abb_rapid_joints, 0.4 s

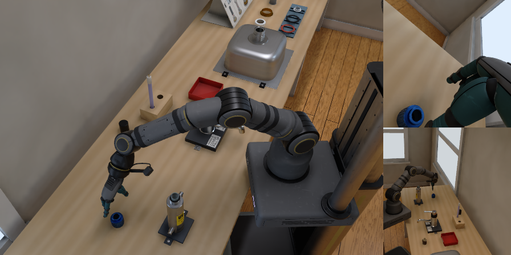R joints -13 47 -13 76 55 43 -81, 607 131 130, -1 0 -100, 63 78 -1, 54, tips 13 -7 104, 13 82 106, 5 37 62. Torso joints 537. Base. Camera 397 707 1138, -2 -66 -75, -100 3 1
MoveAbsJ [-13.2,46.9,-12.8,75.9,54.8,43.1,-81.1], vmax, fine, tool0;
g_MoveTo 53.9;
Set_thumb [12.9,-7.2,104.3];
Set_index [12.9,82.1,105.9];
Set_middle [5.4,36.5,62.4];
Set_torso [537.1];
Set_base [0.0,0.0,0.0];

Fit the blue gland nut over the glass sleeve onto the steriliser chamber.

MoveAbsJ [-9.3,56.8,-9.6,66.4,54.9,46.5,-88.2], vmax, fine, tool0;
g_MoveTo 54.2;
Set_thumb [12.9,-7.3,104.5];
Set_index [12.9,84.9,105.1];
Set_middle [5.5,36.5,61.8];
Set_base [0.1,0.1,0.0];
